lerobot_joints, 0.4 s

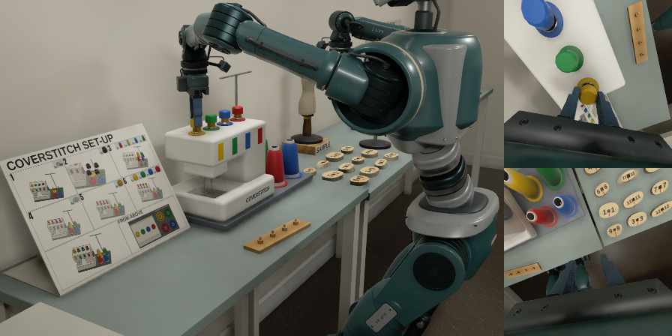R joints 101 75 -83 121 -79 103 -123, 361 -323 299, 1 0 -100, -18 -98 0, 46. L joints 114 19 -118 70 -62 81 92, 558 126 276, 0 0 -100, -75 66 0, 31. Torso joints 378. Base. Camera -335 1295 599, 50 -81 -30, -85 -53 0
{"right_j1.pos": 100.8, "right_j2.pos": 75.1, "right_j3.pos": -83.0, "right_j4.pos": 120.8, "right_j5.pos": -78.9, "right_j6.pos": 103.0, "right_j7.pos": -122.6, "right_grip.pos": 42, "left_j1.pos": 113.6, "left_j2.pos": 19.4, "left_j3.pos": -117.7, "left_j4.pos": 69.8, "left_j5.pos": -62.1, "left_j6.pos": 80.8, "left_j7.pos": 91.6, "left_grip.pos": 28, "t1.pos": 377.7, "forward.pos": 0.0, "left.pos": 0.0, "turn_left.pos": 0.0}

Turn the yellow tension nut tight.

{"right_j1.pos": 100.8, "right_j2.pos": 75.1, "right_j3.pos": -83.0, "right_j4.pos": 120.8, "right_j5.pos": -78.9, "right_j6.pos": 103.0, "right_j7.pos": -122.6, "right_grip.pos": 42, "left_j1.pos": 110.4, "left_j2.pos": 20.7, "left_j3.pos": -111.8, "left_j4.pos": 69.8, "left_j5.pos": -67.2, "left_j6.pos": 83.9, "left_j7.pos": 42.8, "left_grip.pos": 0, "t1.pos": 377.5, "forward.pos": 0.0, "left.pos": 0.0, "turn_left.pos": 0.0}
